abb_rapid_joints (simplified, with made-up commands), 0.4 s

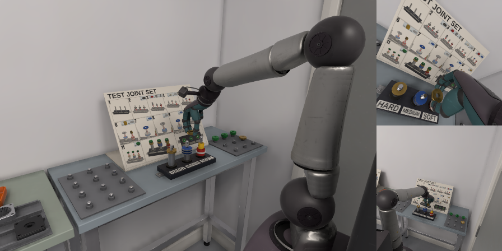R joints -22 2 -38 106 -3 35 7, 503 -115 121, 0 0 -100, 94 -35 0, 29, tips 15 25 124, 24 68 126, 7 69 125, -10 43 56, -22 42 51. Torso joints 487. Base. Camera -28 547 428, 61 -73 -32, -76 -64 3
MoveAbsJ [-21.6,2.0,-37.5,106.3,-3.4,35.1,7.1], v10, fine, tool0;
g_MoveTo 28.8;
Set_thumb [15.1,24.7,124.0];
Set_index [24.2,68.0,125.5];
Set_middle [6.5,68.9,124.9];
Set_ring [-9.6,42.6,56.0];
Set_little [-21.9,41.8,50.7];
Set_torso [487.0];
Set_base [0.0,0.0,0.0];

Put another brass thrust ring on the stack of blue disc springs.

MoveAbsJ [-23.5,2.2,-35.9,108.5,-6.2,33.1,12.3], v80, fine, tool0;
g_MoveTo 14.1;
Set_thumb [16.0,35.4,121.4];
Set_index [23.2,62.1,124.3];
Set_middle [6.5,64.0,123.3];
Set_ring [-9.7,42.8,55.9];
Set_little [-21.4,41.3,51.3];
